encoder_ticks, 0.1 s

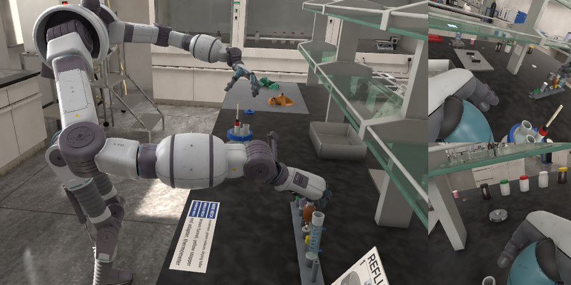R joints 31 60 -14 77 73 -40 40, 763 -629 973, 38 53 -76, 81 -59 -1, 24, tips 22 27 153, 22 89 154, 9 55 93. L joints 91 58 -92 86 144 -49 -16, 701 209 1084, -40 -65 -65, -85 53 -1, 119, tips 21 14 152, 30 -130 154, 6 -130 154. Torso joints 547. Base. Camera 364 -1474 1512, 11 92 -39, 99 -11 3
2406,2730,1891,2919,2878,1598,2502,24,22,27,153,22,89,154,9,55,93,3086,2708,997,3024,3686,1494,1871,119,21,14,152,30,-130,154,6,-130,154,547,0,0,2048

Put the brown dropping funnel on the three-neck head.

2415,2708,1880,2910,2853,1608,2508,20,22,30,153,23,85,154,9,55,93,3087,2709,997,3026,3686,1495,1871,119,21,14,152,30,-130,154,6,-130,154,547,0,0,2048
